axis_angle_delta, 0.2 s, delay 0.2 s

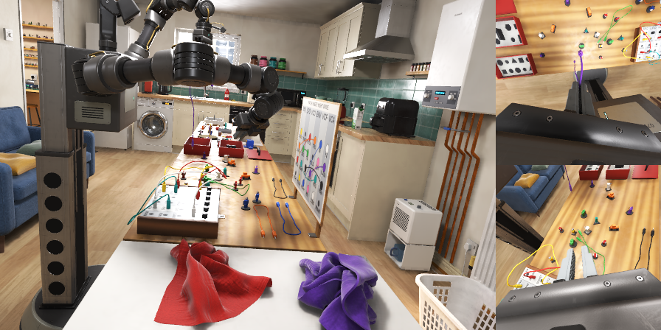R 548 -196 1032, -31 72 -62, 92 39 0, 14. L 403 173 1297, 2 -5 -100, -41 -91 4, 2. Base. Camera 389 -1393 1215, 16 96 -23, 98 -14 10

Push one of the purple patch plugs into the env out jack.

right position: -0.5 -1.2 0.0; rotation: 0.00 0.05 -1.00 1.4
left position: -0.7 1.4 0.1; rotation: -0.02 0.00 1.00 2.3; gripper: 0.0
base: 0.0 0.0 -2.9
